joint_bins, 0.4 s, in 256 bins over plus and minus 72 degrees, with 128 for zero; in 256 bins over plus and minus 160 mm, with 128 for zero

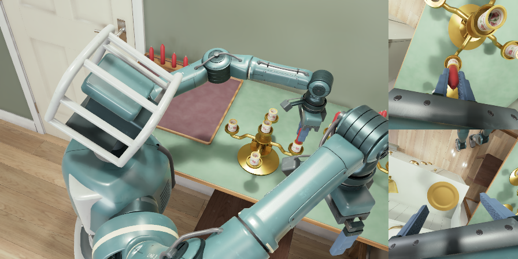R joints -13 145 42 74 -39 115 -157, 372 -305 473, 0 0 -100, 0 100 0, 110. L joints 105 16 -102 51 106 -94 18, 600 144 177, -2 1 -100, 27 96 1, 19. Torso joints 466. Base. Camera 58 -603 1040, 17 68 -71, 98 -20 4

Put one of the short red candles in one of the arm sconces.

128 128 128 128 128 128 128 255 128 128 128 128 128 128 128 77 128 128 128 128
